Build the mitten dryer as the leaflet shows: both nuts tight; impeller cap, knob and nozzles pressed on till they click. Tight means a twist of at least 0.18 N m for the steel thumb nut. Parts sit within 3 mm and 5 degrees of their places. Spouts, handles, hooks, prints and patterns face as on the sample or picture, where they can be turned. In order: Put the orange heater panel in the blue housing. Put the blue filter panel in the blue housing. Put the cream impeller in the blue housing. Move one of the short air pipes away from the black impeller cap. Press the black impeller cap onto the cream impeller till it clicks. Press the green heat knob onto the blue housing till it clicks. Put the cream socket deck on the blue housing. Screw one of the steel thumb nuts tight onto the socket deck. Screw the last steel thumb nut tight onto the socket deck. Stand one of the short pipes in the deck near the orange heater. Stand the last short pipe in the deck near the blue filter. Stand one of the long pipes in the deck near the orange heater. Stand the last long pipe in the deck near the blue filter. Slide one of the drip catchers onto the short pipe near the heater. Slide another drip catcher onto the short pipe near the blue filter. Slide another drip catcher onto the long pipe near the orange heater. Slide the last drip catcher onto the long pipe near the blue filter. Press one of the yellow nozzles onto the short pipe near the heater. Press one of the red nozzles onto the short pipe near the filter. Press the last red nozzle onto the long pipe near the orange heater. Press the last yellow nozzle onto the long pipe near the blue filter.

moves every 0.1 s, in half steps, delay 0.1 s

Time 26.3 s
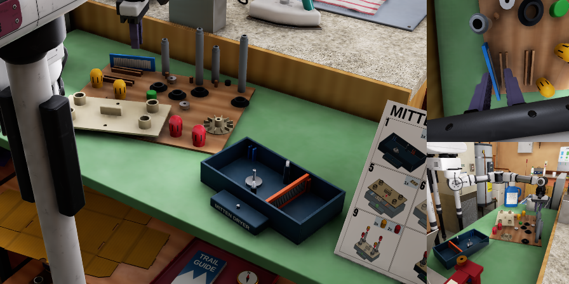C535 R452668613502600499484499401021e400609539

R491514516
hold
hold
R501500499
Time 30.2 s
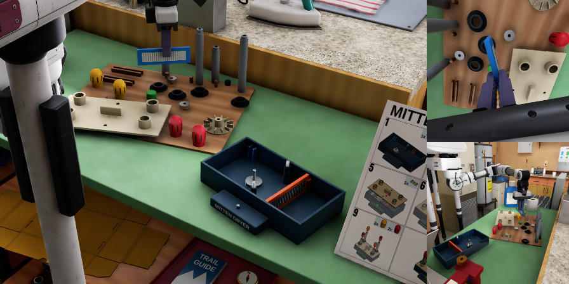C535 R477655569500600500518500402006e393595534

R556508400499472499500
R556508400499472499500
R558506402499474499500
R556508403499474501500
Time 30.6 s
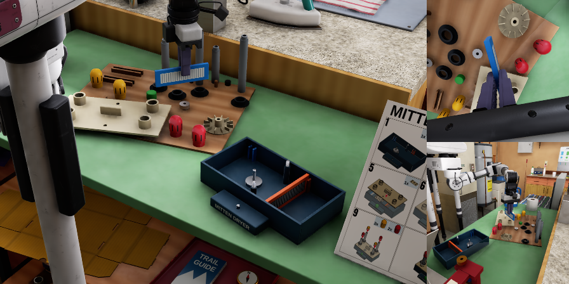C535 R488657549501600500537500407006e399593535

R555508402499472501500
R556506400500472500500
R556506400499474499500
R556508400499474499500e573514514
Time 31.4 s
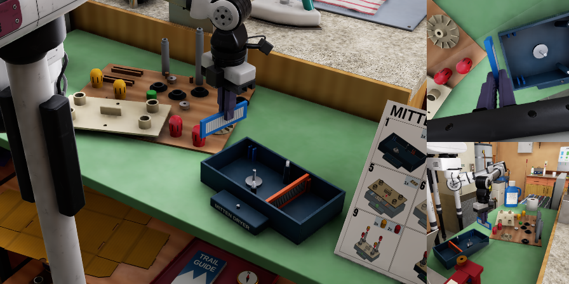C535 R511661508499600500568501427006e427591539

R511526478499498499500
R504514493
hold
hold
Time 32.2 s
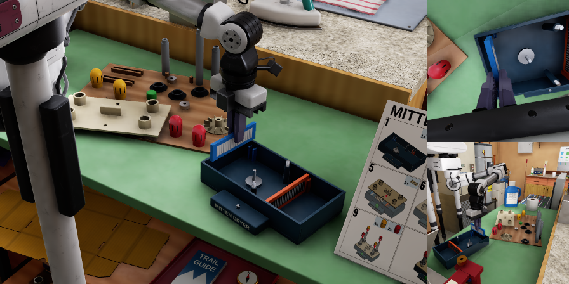C535 R515669501500600500570500429006e434593540

R500526500500500500500
R500526500
R500532500
R500536500
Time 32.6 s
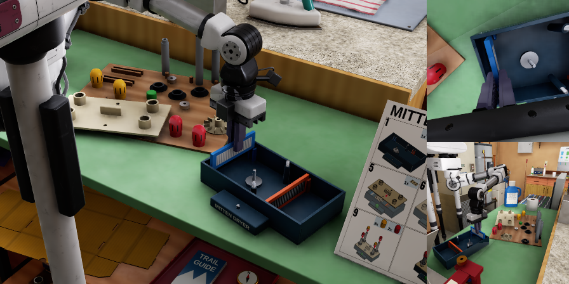C535 R515674502499600500570501429006e436596540

R500536500
R500530500
R500516500
hold
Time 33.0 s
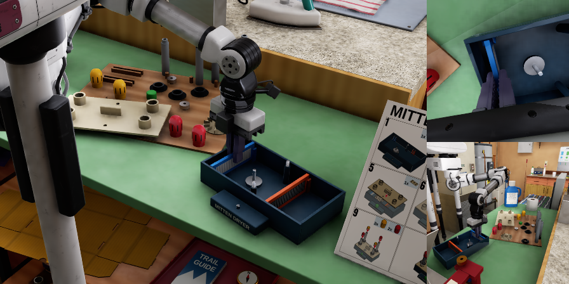C535 R515681502499600500570501429006e437599541

R500500500
hold
R500500500500500500510
hold
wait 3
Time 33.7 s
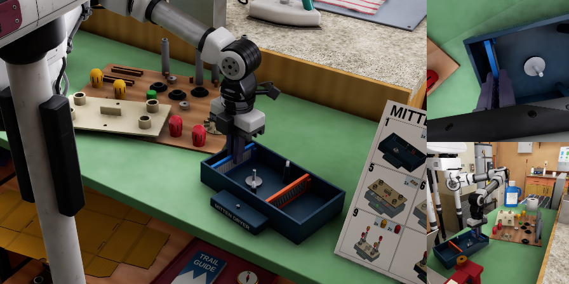C535 R515681502499600500570500429007e437600541

hold
R500498500
R500486500
R499470504
R496454526
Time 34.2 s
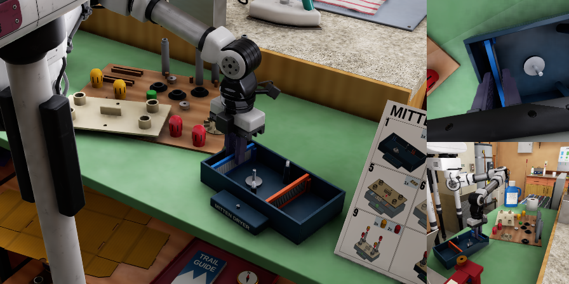C535 R515680502499600500570500429016e437599541

R490450550500502500500
R484462585
R479480602500504500500
R478496612
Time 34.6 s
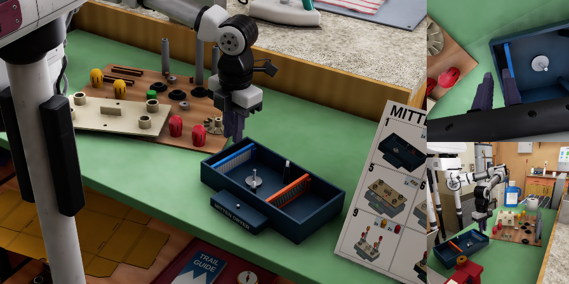C535 R513671511500600500570500428016e430595540

R478502612500504500500
R478510609500504500500
R481516600501504501500
R486522573
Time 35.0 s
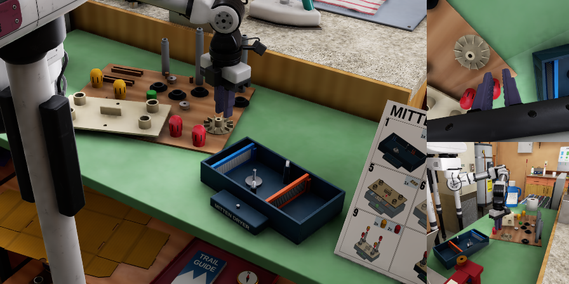C535 R509671534500600499568499426016e420597541

R491524543500502500500
R495518517
hold
hold
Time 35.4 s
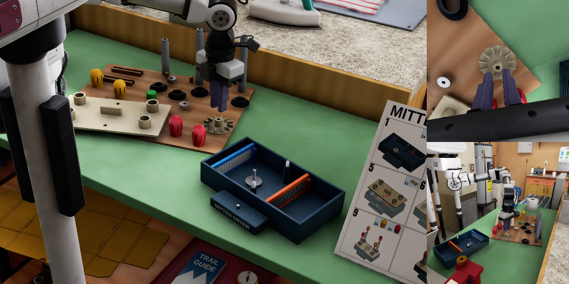C535 R507675545500600499567499425016e418601541

hold
hold
R501516501501500501516
R501534501
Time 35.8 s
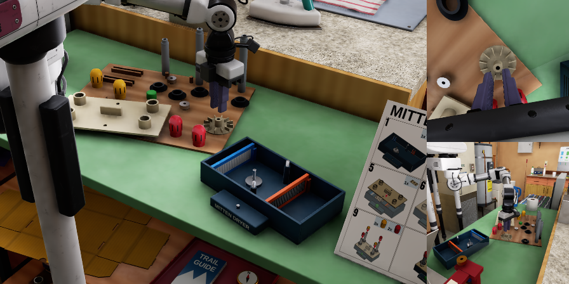C535 R507676545500600499567499425016e418601541

R501546499500500500500
R501542499e500532506
R500526500e497520503
R500510500
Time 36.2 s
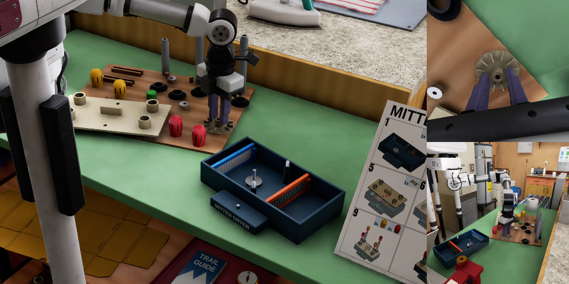C535 R507684545500600499567500425032e419605542

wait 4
R500500500500500500468
hold
hold
hold
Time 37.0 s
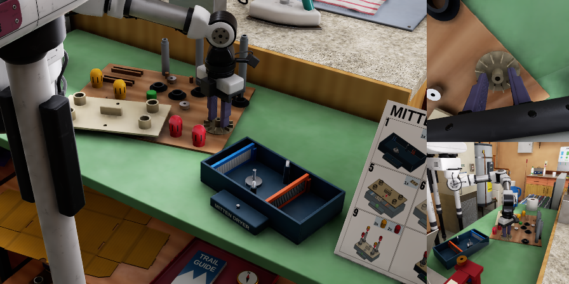C535 R507685545500600499567500425032e419606542

hold
hold
hold
hold
R500492500
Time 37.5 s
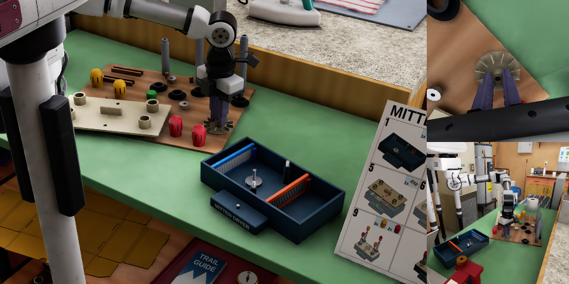C535 R507685545500600499567500425015e419606542

R500478500
R502458491
R507438477
R516432455
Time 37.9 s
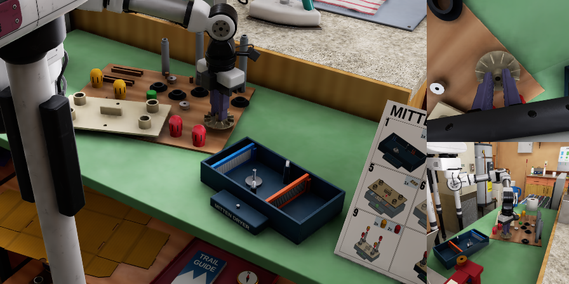C535 R507679543500600499567500425015e419604542

R523442432
R527460415
R530472406
R531484402
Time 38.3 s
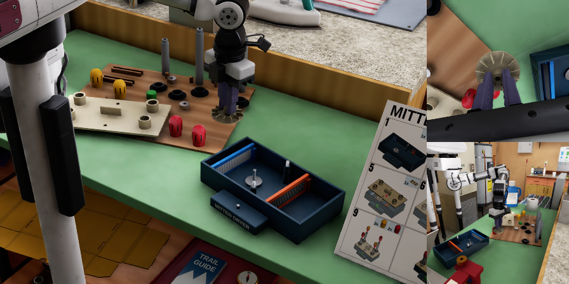C535 R512668529499600500567500425015e423596541

R531490402
R532496403
R534500402
R531504405
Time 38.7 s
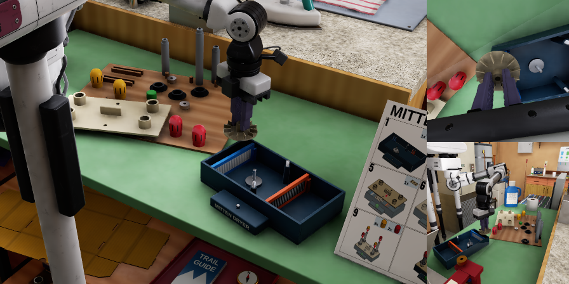C535 R518666508499600500567500425015e433593540

R529508410
R522514426
R514520451
R508518475
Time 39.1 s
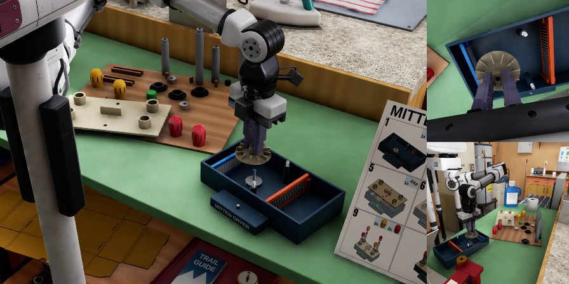C535 R523668491499600500567501425015e447592537

hold
hold
hold
R500512500
R500524500
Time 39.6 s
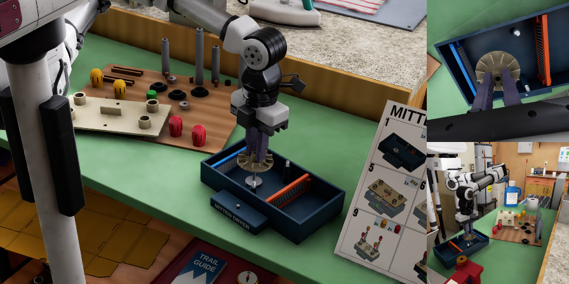C535 R524670490499600500567500425015e450593537

R500528500
R500526500
R500530500
R500534500
